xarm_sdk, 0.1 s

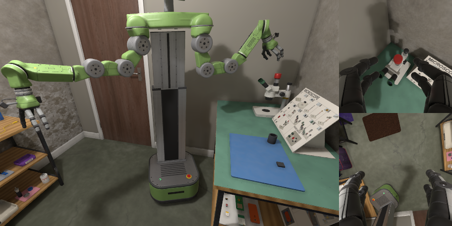R 432 -696 997, 15 2 -99, -58 -81 -10, 126, tips 18 -74 147, 18 74 147, -18 74 147, -18 -74 147. L 30 759 1217, -15 63 -77, 97 23 0, 75, tips 19 45 147, 18 -45 147, -18 -45 147, -18 45 147. Base. Camera 1150 -123 1348, -90 9 -42, 11 99 -3
right.set_servo_cartesian([431.6, -696.4, 996.5, -173.9, -6.0, -36.2])
right.set_gripper_position(850)
right.move_thumb(18.4, -73.9, 146.7)
right.move_index(18.4, 73.7, 146.7)
right.move_middle(-18.4, 73.7, 146.7)
right.move_ring(-18.4, -73.7, 146.7)
left.set_servo_cartesian([30.1, 759.3, 1216.9, 179.7, -40.1, 103.7])
left.set_gripper_position(503)
left.move_thumb(18.9, 45.5, 146.6)
left.move_index(18.4, -45.1, 146.7)
left.move_middle(-18.4, -45.0, 146.6)
left.move_ring(-18.4, 45.1, 146.6)
base.move(0.0, 0.0, 0.0)

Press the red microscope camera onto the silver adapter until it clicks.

finish()
